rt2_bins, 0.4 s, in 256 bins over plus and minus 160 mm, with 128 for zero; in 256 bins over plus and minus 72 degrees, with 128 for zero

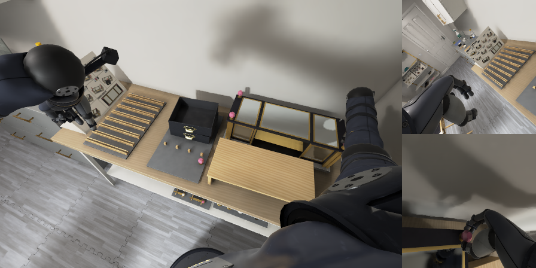R 247 -777 204, 10 3 -99, -96 -27 -10, 22, tips 15 29 124, 24 65 125, 6 65 125, -10 43 56, -22 42 51. L 530 101 474, 0 0 -100, -87 -50 0, 29, tips 15 -25 124, 24 -68 125, 7 -69 125, -10 -40 66, -21 -39 60. Base. Head -25 52. Camera 118 -33 828, 56 -26 -79, -43 -90 0

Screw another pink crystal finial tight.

0 128 128 128 128 128 168 165 128 120 128 128 134 128 128 135 128 128 127 129 128 128 128 128 128 128 128 128 128 178 128 128 128 128 128 128 128 128 128 128 128 128 128 128 128 128 128 128 128 128
